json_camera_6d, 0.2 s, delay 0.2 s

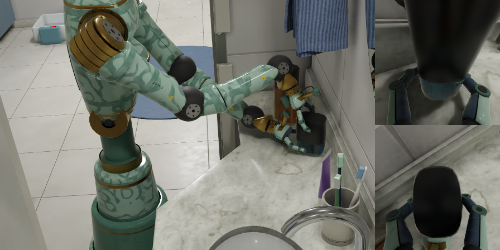R 323 -1 1340, 52 83 19, -51 48 -71, 40, tips 0 -26 95, 0 25 95. L 322 50 1379, 82 41 -40, -57 46 -68, 47, tips 0 32 96, 0 -25 97. Camera 795, -9 -86 -51
{"right": {"position": [0.323, -0.001, 1.340], "rotation": [0.684, -0.277, -0.675, -0.510, 0.481, -0.713], "gripper": 0.040, "thumb": [0.000, -0.026, 0.095], "index": [0.000, 0.025, 0.095]}, "left": {"position": [0.322, 0.050, 1.379], "rotation": [0.096, -0.783, -0.614, -0.567, 0.464, -0.680], "gripper": 0.047, "thumb": [0.000, 0.032, 0.096], "index": [0.000, -0.025, 0.097]}}

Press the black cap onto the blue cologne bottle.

{"right": {"position": [0.323, 0.006, 1.344], "rotation": [0.686, -0.273, -0.674, -0.510, 0.481, -0.713], "gripper": 0.026, "thumb": [0.000, -0.015, 0.093], "index": [0.000, 0.009, 0.092]}, "left": {"position": [0.323, 0.050, 1.379], "rotation": [0.097, -0.783, -0.614, -0.567, 0.464, -0.680], "gripper": 0.032, "thumb": [0.000, 0.029, 0.096], "index": [0.000, -0.020, 0.096]}}
